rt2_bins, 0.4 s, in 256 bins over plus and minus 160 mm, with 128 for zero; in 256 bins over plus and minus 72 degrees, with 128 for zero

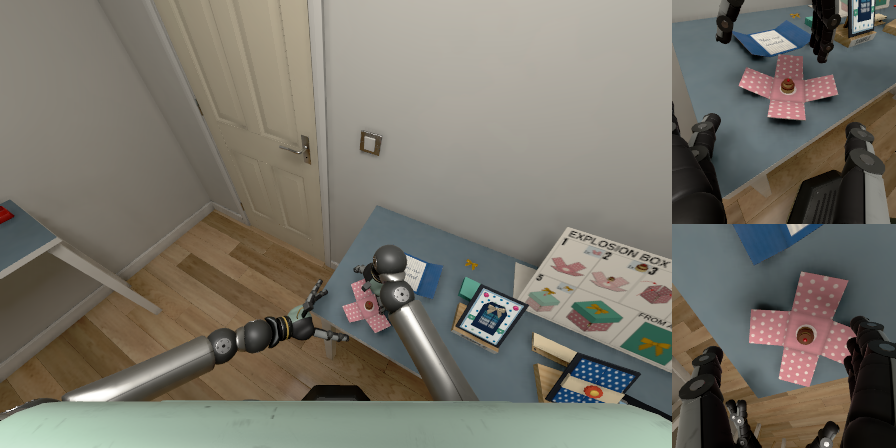R 454 -112 91, 17 5 -98, -78 -60 -17, 126, tips 0 -75 145, 23 74 147, 0 74 147, -23 74 147. L 380 10 67, 38 -81 -44, -91 -42 -1, 126, tips 0 76 145, 23 -103 129, 0 -74 147, -23 -102 129. Base. Head 0 50. Camera 130 1 797, 64 0 -77, 0 -100 0

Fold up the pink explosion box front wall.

0 116 123 116 124 141 108 0 128 128 128 128 128 128 128 128 128 128 128 128 125 125 116 125 123 125 0 128 128 128 128 128 128 128 128 128 128 128 128 128 128 128 128 128
